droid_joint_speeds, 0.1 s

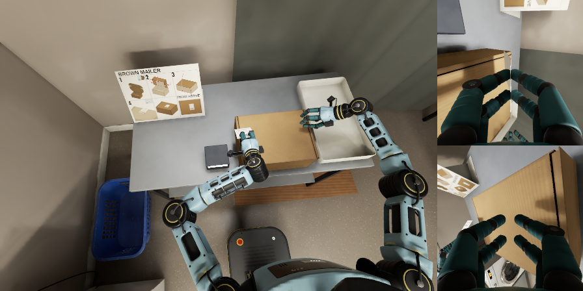R joints 84 33 -83 42 -55 71 -71, 670 -200 218, 22 66 -72, -22 -68 -70, 12, tips 18 -14 131, 19 14 131, -19 14 131, -19 -14 131. L joints 70 34 -72 110 25 -82 -109, 603 89 257, 81 0 -58, 58 0 81, 0, tips 19 6 130, 19 -5 130, -19 -4 130, -19 7 130. Torso joints 721. Base. Camera 257 218 1060, 37 -1 -93, -10 -99 -3

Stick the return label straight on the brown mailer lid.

[0.00, 0.01, 0.00, 0.01, 0.00, 0.00, 0.00, 0.89, 0.000, 0.000, 0.000, 0.000, 0.000, 0.000, 0.000, 0.000, 0.000, 0.000, 0.000, 0.000, 0.10, -0.81, -0.13, -0.68, -0.16, -0.10, 0.11, 1.00, 0.000, 0.000, 0.000, 0.000, 0.000, 0.000, 0.000, 0.000, 0.000, 0.000, 0.000, 0.000, 0.000, 0.000, 0.000, 0.00]
